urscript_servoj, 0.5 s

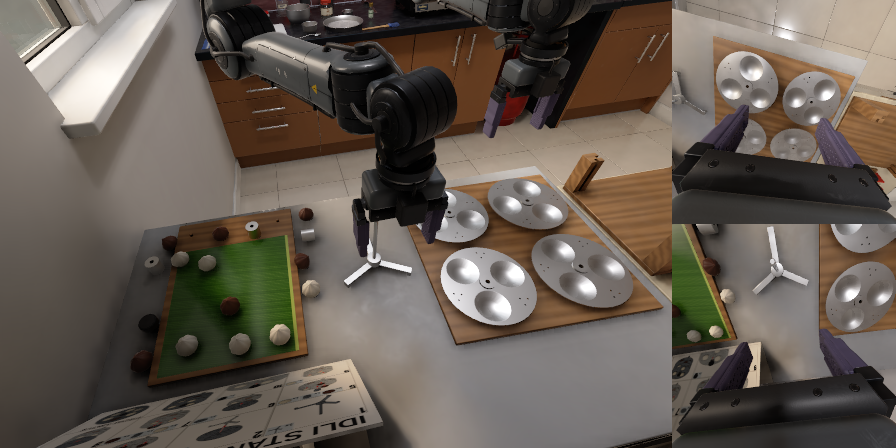R joints 14 -7 -29 82 6 -97 24, 463 -17 209, 0 0 -100, 0 100 0, 94. L joints -30 0 5 129 18 -98 -21, 253 300 227, 1 0 -100, -1 100 0, 94. Torso joints 719. Base. Camera 755 -148 587, -67 10 -74, 20 98 -5
servoj([0.2380, -0.1197, -0.5115, 1.4323, 0.1119, -1.6986, 0.4129]) # right
rq_move(0) # right
servoj([-0.5318, -0.0061, 0.0931, 2.2459, 0.3062, -1.7067, -0.3734]) # left
rq_move(0) # left
set_torso([0.719])
set_base([0.000, 0.000, 0.0000])

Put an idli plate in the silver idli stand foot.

servoj([0.2376, -0.1194, -0.5113, 1.4316, 0.1119, -1.6975, 0.4126]) # right
servoj([-0.5440, 0.0136, -0.0555, 2.0742, 0.4070, -1.3455, -0.1869]) # left
set_base([0.000, 0.000, 0.0002])
